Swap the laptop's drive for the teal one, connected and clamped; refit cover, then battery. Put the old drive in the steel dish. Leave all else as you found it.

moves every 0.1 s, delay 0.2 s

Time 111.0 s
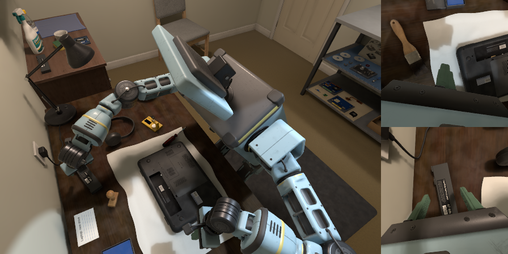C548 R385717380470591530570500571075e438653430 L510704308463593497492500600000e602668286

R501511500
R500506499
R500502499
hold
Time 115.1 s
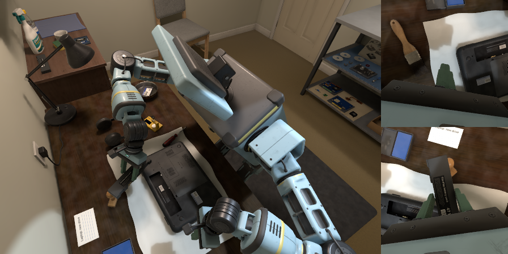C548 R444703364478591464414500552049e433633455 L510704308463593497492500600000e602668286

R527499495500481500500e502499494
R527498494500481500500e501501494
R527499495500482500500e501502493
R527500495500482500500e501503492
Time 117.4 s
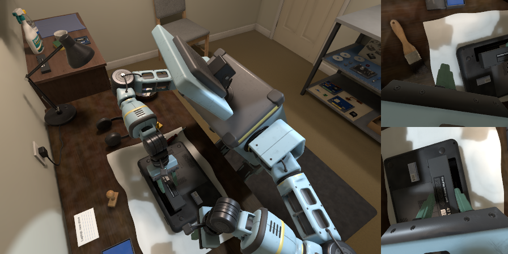C548 R485713357522590464415500448049e434647442 L510704308463593497492500600000e602668286

R489499492502500490500
R490500492501500491500
R494504495501500494500
R498508499e500504499
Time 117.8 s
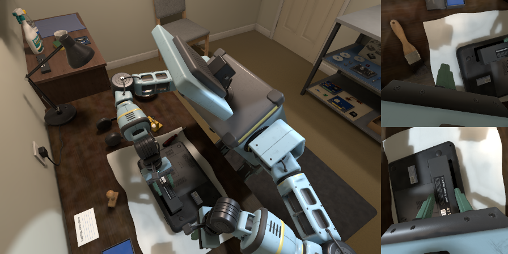C548 R481713354533588466416511447049e433652442 L510704308463593497492500600000e602668286

R497506501
R494502502500500501500
R495502501501500502500
R498504500502499504500
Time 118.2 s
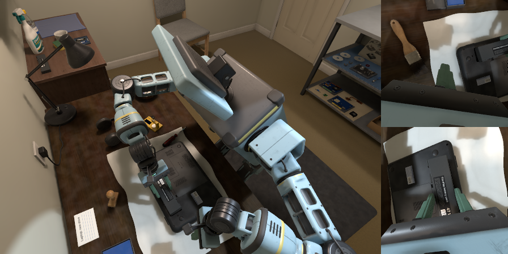C548 R480716354536587467416515447049e432655443 L510704308463593497492500600000e602668286

R499504500501499505500
R500503500498499504500
R500503500497499504500
R500503500497499504500
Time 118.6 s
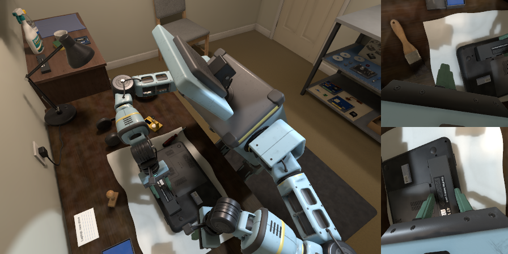C548 R480717354532589468416511447049e433654441 L510704308463593497492500600000e602668286

R500502500497499504500
R500503501497499504500
R500504501498499504500
R501505501498499503500
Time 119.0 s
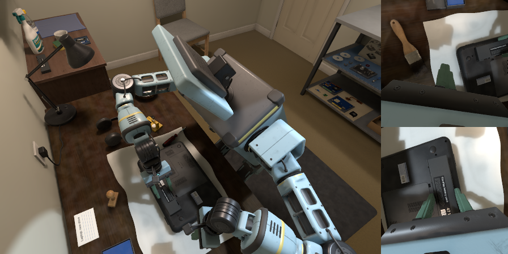C548 R480718354527590465415504447049e433652441 L510704308463593497492500600000e602668286

hold
R500503500499500501500
hold
hold
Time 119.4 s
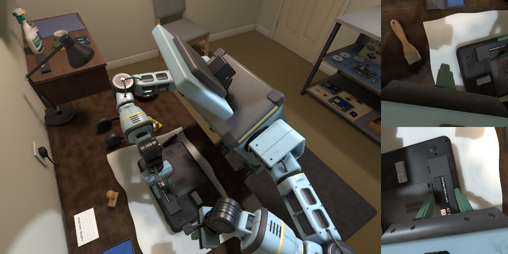C548 R480719354523590463415500447049e433651441 L510704308463593497492500600000e602668286

R500503500500500500510
R500503500500500500508
hold
hold
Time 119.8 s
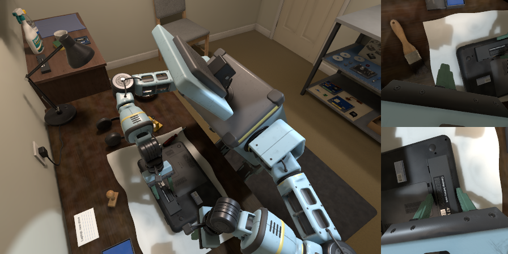C548 R480720354523590463415500447058e433651441 L510704308463593497492500600000e602668286

R501498501
R502491502
R502485503500500500481
R501489502
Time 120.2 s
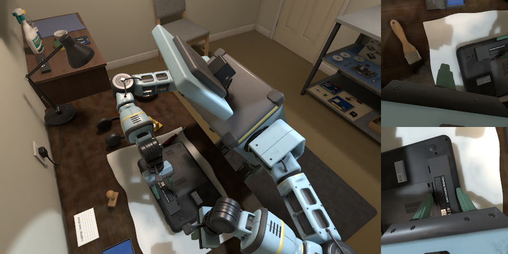C548 R480719354523590463415500447057e433651441 L510704308463593497492500600000e602668286

R500497501500500500477
R500502500
R500504500
R500506500
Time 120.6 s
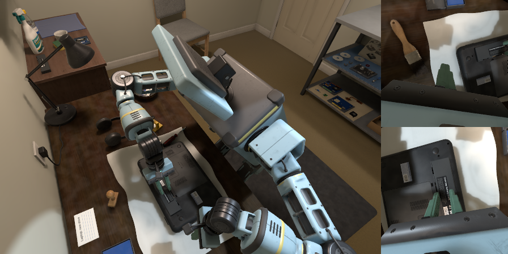C548 R481716355523590462416499446020e433649442 L510704308463593497492500600000e602668286

R500507500
R500508499
R501509499e501501497
R501511499
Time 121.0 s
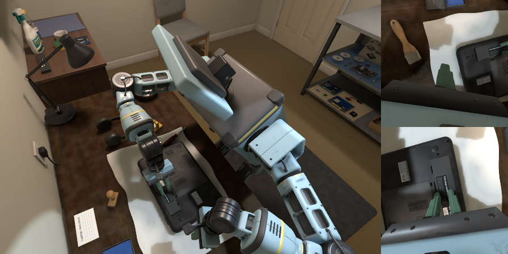C548 R481718355523590463416499446020e433650442 L510704308463593497492500600000e602668286

R501514498
R501517498
R501516497
R501517498
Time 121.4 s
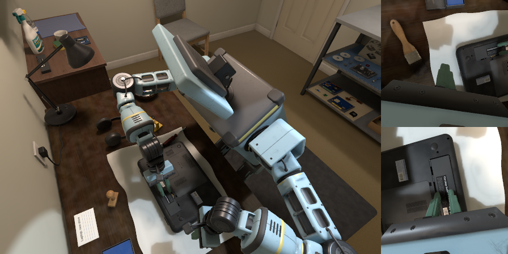C548 R481720355523590462416499446020e433651441 L510704309463593497492500600000e602668286

hold
hold
R501504498
R500490499
R501479499
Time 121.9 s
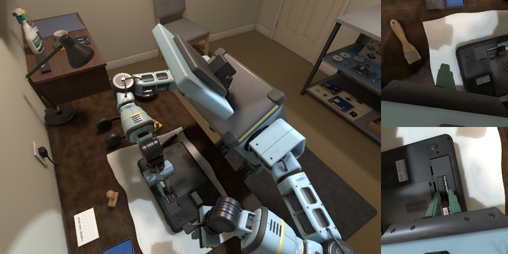C548 R481720355523589462416499446020e433651441 L510704309463593497492500600000e602668286

R502467502499500500534
R508463507500500500500e502476507
R515459511500500500540
R519459512500500500540
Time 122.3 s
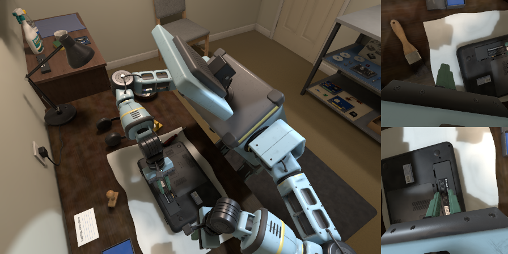C548 R482712355523590463416499446020e433647442 L510704308463593497492500600000e602668286

R519462512500500500540
R513477508501500500527
R505491503
R501498500
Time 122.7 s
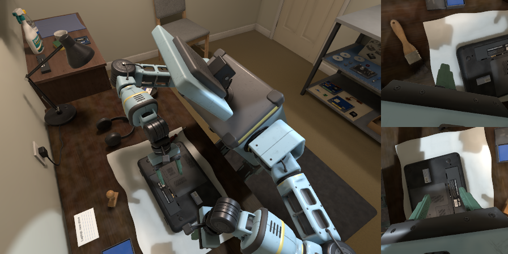C548 R489694360523590462415499447078e435636445 L510704308463593497492500600000e602669286

hold
hold
L500500500500500500540
L500500500500500500540
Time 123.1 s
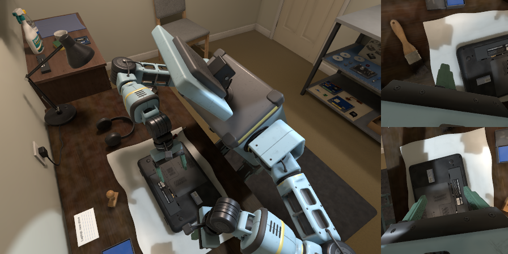C548 R490692361523590463415500447090e436635446 L510704308463593497492500600000e602669286

L500500500500500500540
L500500500500500500540
L500500500500500500539
hold
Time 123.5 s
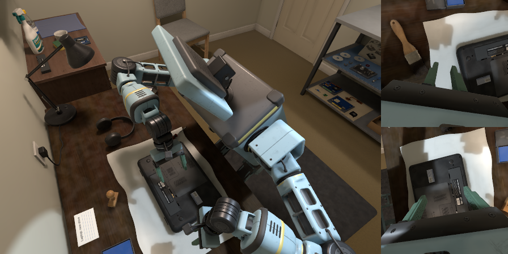C548 R490692361523590463415500447090e436635445 L510704308463593497492500600038e602669286

hold
hold
hold
hold
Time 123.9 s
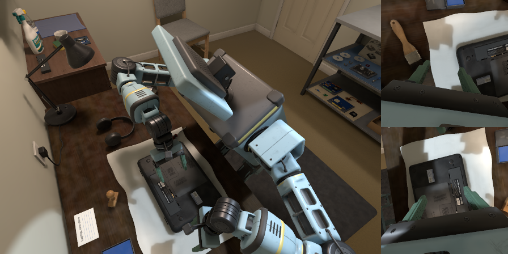C548 R490692361523590463415500447090e436635445 L510704308463593497492500600070e602669286

hold
hold
hold
hold
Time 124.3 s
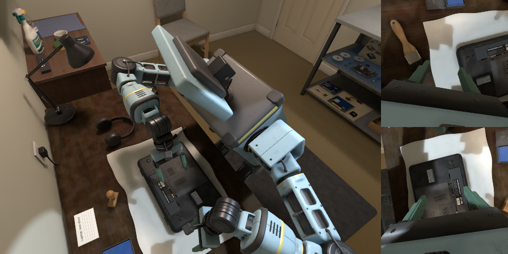C548 R490692361523590463415500447090e436635445 L510704308463593497492500600070e602669286

hold
hold
hold
hold
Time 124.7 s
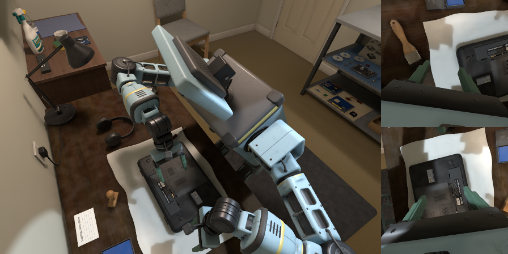C548 R490692361523590463415500447090e436635445 L510704308463593497492500600070e602669286

done
